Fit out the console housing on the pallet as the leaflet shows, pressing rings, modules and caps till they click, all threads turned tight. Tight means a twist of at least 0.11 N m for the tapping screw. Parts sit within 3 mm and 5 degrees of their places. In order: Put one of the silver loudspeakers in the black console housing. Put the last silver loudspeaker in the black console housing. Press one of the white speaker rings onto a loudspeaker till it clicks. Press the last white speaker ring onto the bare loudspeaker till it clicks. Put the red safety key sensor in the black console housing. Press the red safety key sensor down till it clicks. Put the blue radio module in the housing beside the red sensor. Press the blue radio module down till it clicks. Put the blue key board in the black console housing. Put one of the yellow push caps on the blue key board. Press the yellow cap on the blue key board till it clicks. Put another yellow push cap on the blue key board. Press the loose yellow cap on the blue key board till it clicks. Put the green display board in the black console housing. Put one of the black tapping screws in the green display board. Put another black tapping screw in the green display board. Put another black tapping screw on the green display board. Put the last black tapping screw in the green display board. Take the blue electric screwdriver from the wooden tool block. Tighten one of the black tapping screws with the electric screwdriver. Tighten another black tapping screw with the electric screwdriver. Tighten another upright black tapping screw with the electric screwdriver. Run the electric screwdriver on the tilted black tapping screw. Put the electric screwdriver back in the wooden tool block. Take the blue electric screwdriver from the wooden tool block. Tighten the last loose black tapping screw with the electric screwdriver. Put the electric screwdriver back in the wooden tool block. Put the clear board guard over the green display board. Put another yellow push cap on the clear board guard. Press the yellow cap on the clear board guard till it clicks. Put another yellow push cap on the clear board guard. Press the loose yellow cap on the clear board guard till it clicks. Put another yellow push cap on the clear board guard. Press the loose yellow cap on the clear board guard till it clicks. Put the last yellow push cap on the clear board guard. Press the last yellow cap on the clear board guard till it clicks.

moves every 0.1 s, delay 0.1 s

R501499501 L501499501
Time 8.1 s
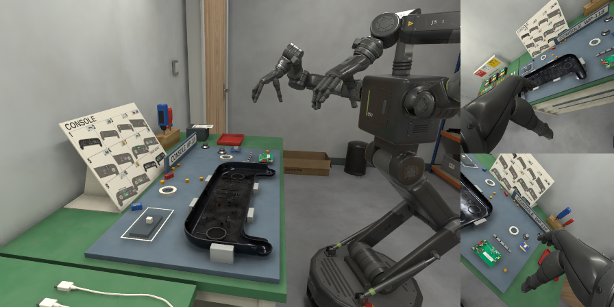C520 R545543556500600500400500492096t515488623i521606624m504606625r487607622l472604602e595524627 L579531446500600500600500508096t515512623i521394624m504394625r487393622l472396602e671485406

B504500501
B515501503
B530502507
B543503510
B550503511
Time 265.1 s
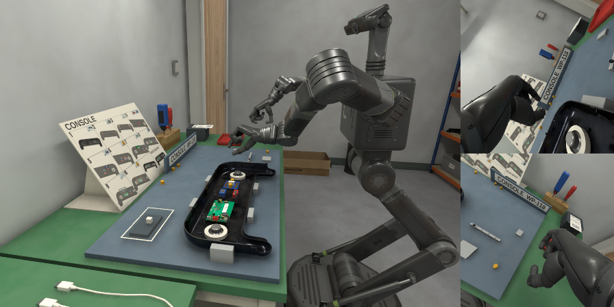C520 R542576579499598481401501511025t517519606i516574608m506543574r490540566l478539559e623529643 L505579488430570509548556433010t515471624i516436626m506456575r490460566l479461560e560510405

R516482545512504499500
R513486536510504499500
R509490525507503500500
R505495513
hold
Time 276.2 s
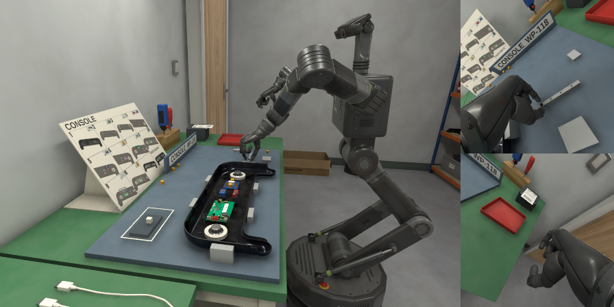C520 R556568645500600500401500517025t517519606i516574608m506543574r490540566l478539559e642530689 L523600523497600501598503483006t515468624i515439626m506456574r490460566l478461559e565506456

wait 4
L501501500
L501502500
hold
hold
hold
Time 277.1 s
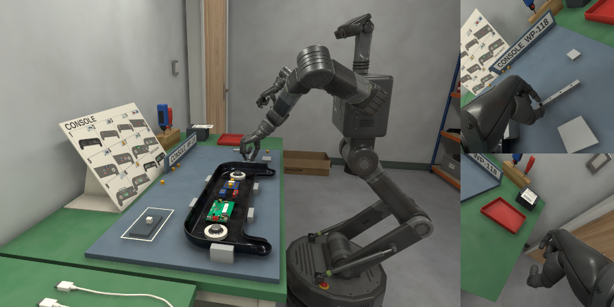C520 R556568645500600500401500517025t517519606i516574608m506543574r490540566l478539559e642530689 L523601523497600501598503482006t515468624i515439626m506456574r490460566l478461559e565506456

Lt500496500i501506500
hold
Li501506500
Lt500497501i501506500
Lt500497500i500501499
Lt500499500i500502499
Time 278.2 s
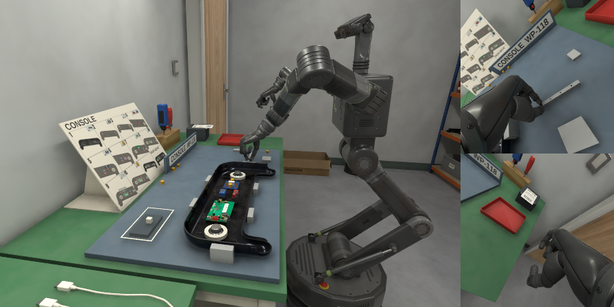C520 R555568645500600500401500517025t517519606i516574608m506543574r490540566l478539559e642530689 L523601523497600501598503482000t515464625i516445626m506456573r490460565l479461559e565506456

L501498499
L501496499
L500495499
L500496500
hold
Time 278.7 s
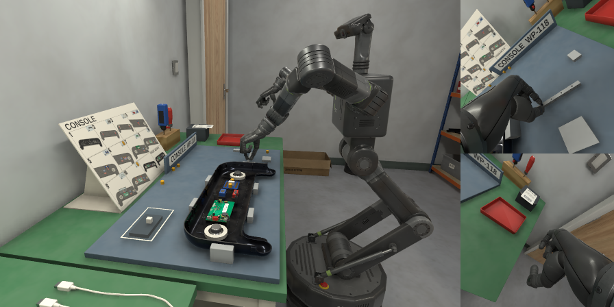C520 R555568645500600500401500517025t517519606i516574608m506543574r490540566l478539559e642530689 L523599523497600501598503483000t515464625i517446626m506456573r490460565l479461559e565505456

hold
L501499499
hold
hold
L501501499
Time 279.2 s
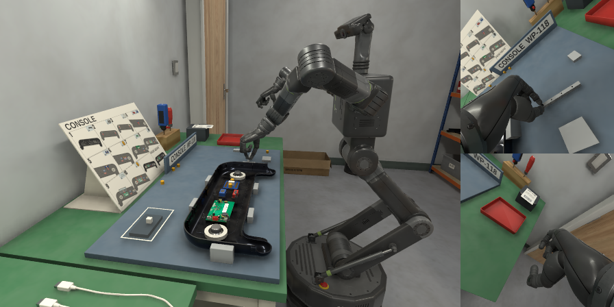C520 R555568645500600500401500517025t517519606i516574608m506543574r490540566l478539559e642530689 L523599523497600501598503482000t515463624i517446625m506456573r490460565l479461559e565505456

L501503499
L501503499
L501502500
Li500501500
L501501499t501500500i500501500
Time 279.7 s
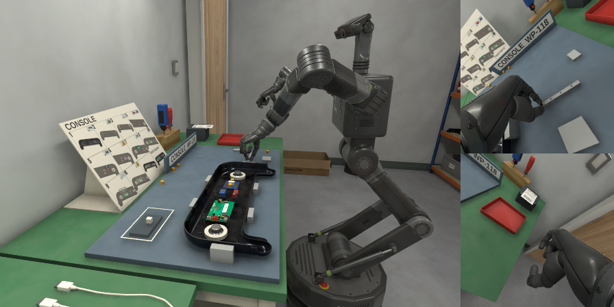C520 R555568645500600500401500517025t517519606i516574608m506543574r490540566l478539559e642530689 L523600523497600501598503483000t515464625i517445626m506456573r490460565l479461559e565506456

Lt500501500i500500499
Lt500502500i500499499
Lt500503500i500498500
L500499500t500505500i500494500
Lt500503500i499494500m500500501r500500501l500500501
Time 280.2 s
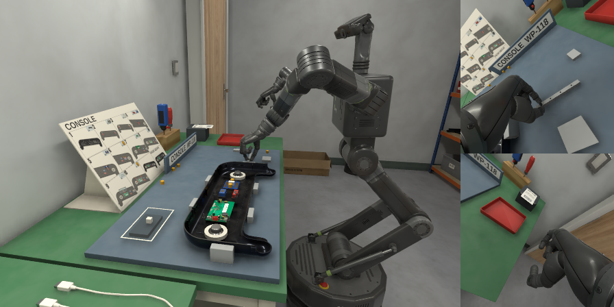C520 R556568645500600500401500517025t517519606i516574608m506543574r490540566l478539559e642530689 L523601523497600501598503482002t515466625i516442626m506456573r490460565l479461559e565506456

Li499496500
Li499499500
hold
L500498499m500500501
L501497499
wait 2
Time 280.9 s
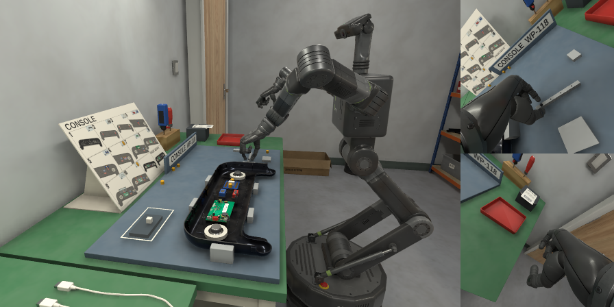C520 R556568645500600500401500517025t517519606i516574608m506543574r490540566l478539559e642530689 L523600523497600501598503482007t515469625i515438626m506456574r490460566l479461559e565506456

L500499499
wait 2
L500501499
hold
L500496499
L500489500
L501484500
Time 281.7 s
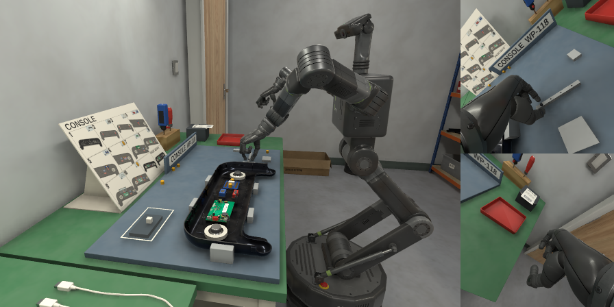C520 R555568645500600500401500517025t517519606i516574608m506543574r490540566l478539559e642530689 L523600522497600501598503483007t515469625i515438626m506456574r490460566l479461559e565506456

L502484499
L501487499
L501491499
hold
hold
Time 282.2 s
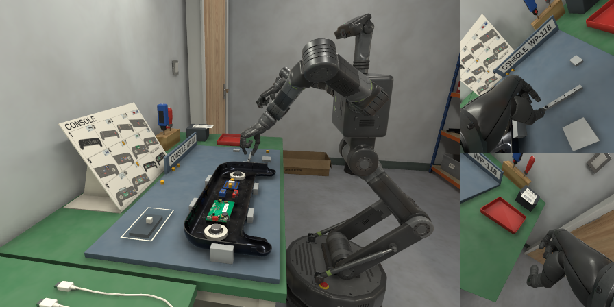C520 R556568645500600500401500517025t517519606i516574608m506543574r490540566l478539559e642530689 L523593522497600501598503483007t515469625i515438626m506456574r490460566l479461559e568501455

hold
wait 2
L500494500
L500490500
L501495500
L501504500
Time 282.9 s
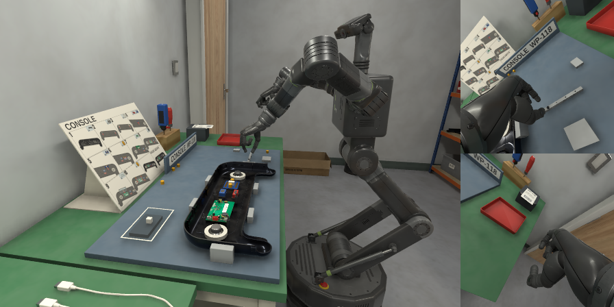C520 R556568645500600500401500517025t517519606i516574608m506543574r490540566l478539559e642530689 L523591523497600501598503483007t515469625i515438626m506456574r490460566l479461559e569500455

L500507499
hold
hold
hold
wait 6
L501506500
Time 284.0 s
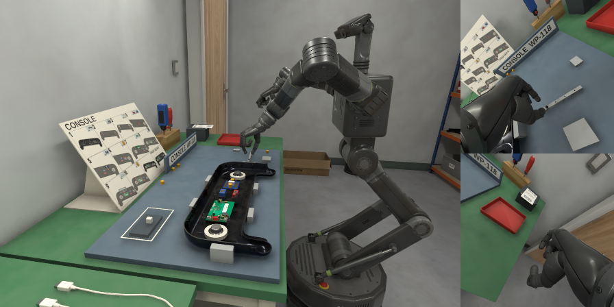C520 R556568645500600500401500517025t517519606i516574608m506543574r490540566l478539559e642530689 L523593523497600501598503482007t515469625i515438626m506456574r490460566l479461559e568501455

L501512501
L501516501
L500515501
L500511500
L500506500
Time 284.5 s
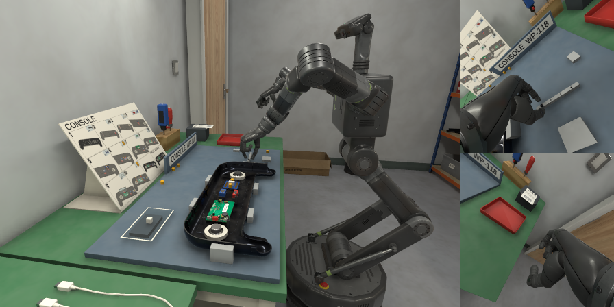C520 R555568645500600500401500517025t517519606i516574608m506543574r490540566l478539559e642530689 L523599523497600501598503482007t515469625i515438626m506456574r490460566l479461559e565505456

L501502499
hold
hold
hold
Lt500496500i500503500
Lt500494500i501505500
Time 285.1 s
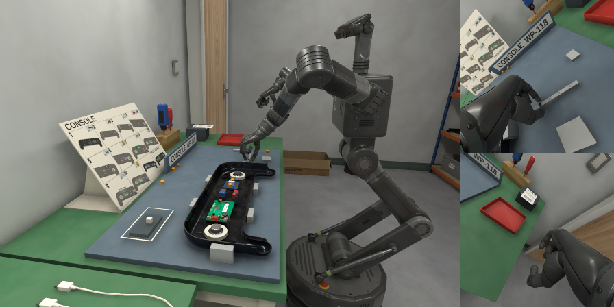C520 R556568645500600500401500517025t517519606i516574608m506543574r490540566l478539559e642530689 L524601523497600501598503482007t515469625i515438626m506456574r490460566l479461559e564506456

Li501506500
Lt500495500i501506500
Lt500495500
Lt500499499i500503499
Lt500499499m500500499
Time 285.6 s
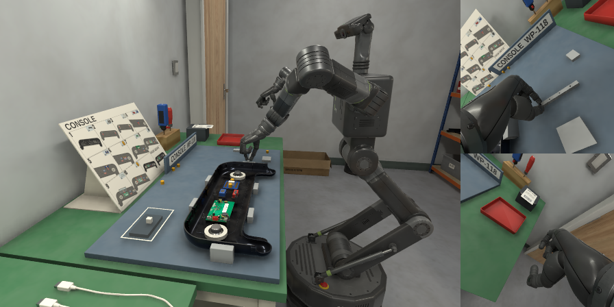C520 R556568645500600500401500517025t517519606i516574608m506543574r490540566l478539559e642530689 L523601523497600501598503482000t515462625i516443626m506456574r490460566l479461559e564506456

Lr500500499l500500499
Lm500500498
L500498500
L501497500
L501495499
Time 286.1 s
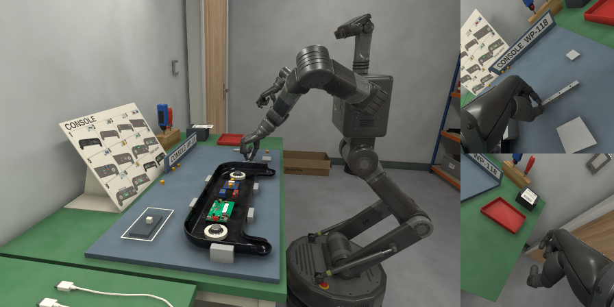C520 R555568645500600500401500517025t517519606i516574608m506543574r490540566l478539559e642530689 L523600523497600501598503483000t515463624i516444626m506456573r490460565l479461559e564506457

L501495499
hold
hold
hold
hold
